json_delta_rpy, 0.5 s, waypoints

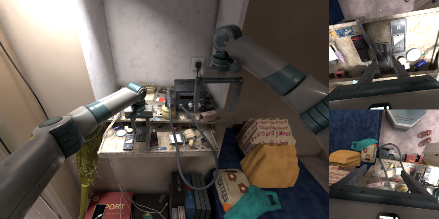R 693 -205 241, 0 0 -100, 0 100 0, 128. L 831 105 17, 18 0 -98, 0 100 0, 57. Camera 146 -3 600, 84 -2 -55, -2 -100 0

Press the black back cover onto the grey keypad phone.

{"right": {"position": {"x": 0.2, "y": 0.0, "z": -0.2}, "rotation": {"roll": 0.0, "pitch": -0.1, "yaw": 0.0}}, "left": {"position": {"x": 0.2, "y": 0.0, "z": 0.8}, "grip": 0.32}}
